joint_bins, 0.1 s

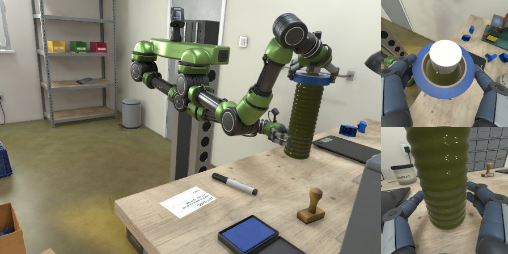R joints -95 70 23 88 -25 2, -6 722 214, 18 98 3, 98 -18 0, 78, tips 0 -47 145, 12 48 147, -12 48 147. L joints 78 77 81 -71 -112 138, 2 737 437, -73 -35 -59, -42 91 -2, 103, tips 0 60 145, 12 -60 146, -12 -61 146. Torso joints 324. Camera 889 1208 550, -60 -73 -32, -78 62 6

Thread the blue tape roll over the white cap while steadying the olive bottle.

128 128 128 128 128 128 128 128 128 128 128 128 128 128 128 128 128 128 128 128 128 128 182 128 132 127 128 125 127 128 125 127 128
